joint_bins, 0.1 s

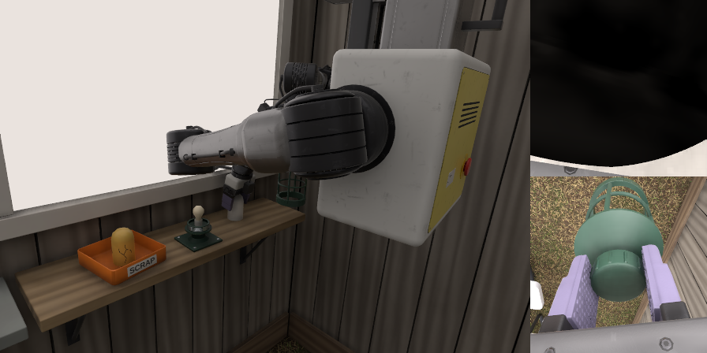R joints 98 24 -83 140 103 -91 -79, 273 -55 290, 0 0 -100, 26 -96 0, 39. L joints 75 -5 -98 69 64 -76 82, 544 -134 58, 24 -1 -97, 5 -100 2, 70. Torso joints 336. Base. Camera -176 628 464, 59 -75 -29, -77 -63 6

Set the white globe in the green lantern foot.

128 128 128 128 128 128 128 78 127 128 128 127 127 128 127 190 128 128 128 128
